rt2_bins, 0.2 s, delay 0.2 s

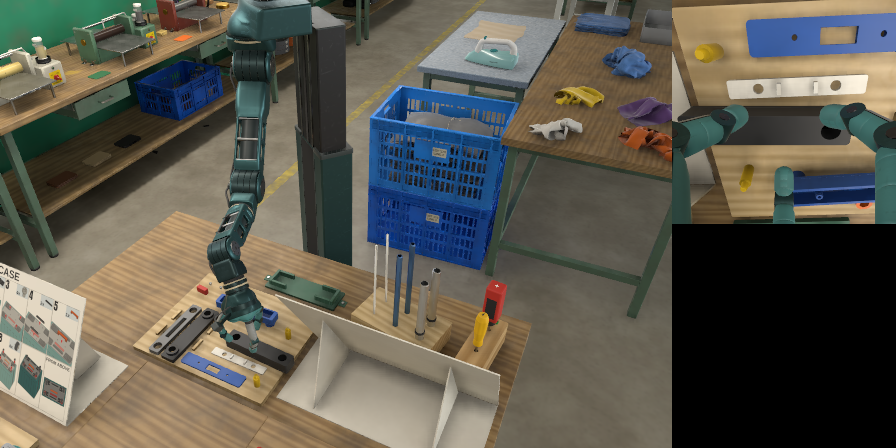R 299 485 93, 0 0 -100, 13 -99 0, 69, tips 0 -43 153, 37 22 153, -37 22 153. Base. Camera 461 1497 1166, -31 -75 -59, -92 39 -2

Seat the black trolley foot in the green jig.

0 124 129 128 128 128 128 135 128 128 128 128 128 128 128 128 128 128 128 128
